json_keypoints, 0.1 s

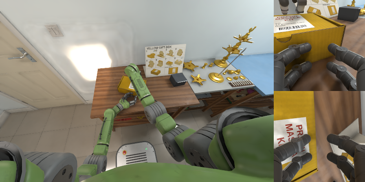R 694 -99 887, 51 -24 -83, 76 -33 56, 26, tips 19 -21 147, 18 21 146, -18 21 147, -18 -22 147. L 534 -42 815, 63 -76 -19, -77 -64 0, 27, tips 18 21 147, 18 -21 147, -18 -21 147, -18 21 147. Base. Head -8 55. Camera 105 -10 1515, 57 -8 -82, -14 -99 0
{"right": {"points": [632.0, -71.2, 985.8, 676.2, -91.8, 873.7, 711.0, -107.0, 899.7], "thumb": [18.7, -21.5, 146.7], "index": [18.4, 20.6, 146.3], "middle": [-18.4, 21.0, 146.5], "ring": [-18.4, -21.5, 146.8]}, "left": {"points": [459.1, 48.8, 837.8, 516.5, -56.7, 815.2, 552.4, -26.9, 815.2], "thumb": [18.3, 21.3, 146.8], "index": [18.4, -21.4, 146.5], "middle": [-18.4, -20.9, 146.9], "ring": [-18.4, 21.0, 146.6]}, "base": [0.0, 0.0, 0.000], "head": [-0.141, 0.959]}

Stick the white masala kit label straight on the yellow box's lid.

{"right": {"points": [624.6, -68.6, 974.4, 669.7, -89.5, 862.8, 704.2, -104.6, 889.0], "thumb": [18.7, -21.5, 146.6], "index": [18.4, 20.9, 146.4], "middle": [-18.4, 21.3, 146.3], "ring": [-18.4, -22.1, 146.9]}, "left": {"points": [458.9, 49.1, 837.8, 516.2, -56.6, 815.3, 552.3, -26.6, 815.3], "index": [18.4, -22.4, 147.2], "middle": [-18.4, -21.4, 146.3], "ring": [-18.4, 20.5, 146.7]}}
